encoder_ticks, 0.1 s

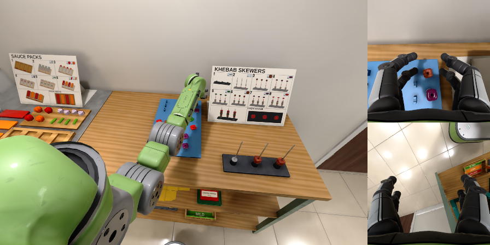R joints 40 -10 35 85 126 141 -5, 369 -438 759, 0 0 -100, 0 100 0, 126, tips 18 -74 147, 18 74 147, -18 74 147, -18 -74 147. L joints 8 40 34 26 8 -66 122, 828 344 946, 66 24 -71, 34 -94 0, 47, tips 18 32 146, 18 -31 146, -18 -32 146, -18 31 146. Torso joints 662. Base. Head 29 46. Camera 105 38 1510, 61 33 -72, 48 -88 0
2503,1936,2443,3010,3476,3650,1996,126,18,-74,147,18,74,147,-18,74,147,-18,-74,147,2144,2498,2438,2349,2141,1297,3435,47,18,32,146,18,-31,146,-18,-32,146,-18,31,146,662,0,0,2048,2373,2570

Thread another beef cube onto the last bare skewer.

2503,1936,2443,3009,3476,3650,1997,126,18,-74,147,18,74,147,-18,74,147,-18,-74,147,2162,2492,2425,2351,2197,1330,3330,47,18,31,146,18,-32,146,-18,-31,146,-18,32,146,662,0,0,2048,2371,2570
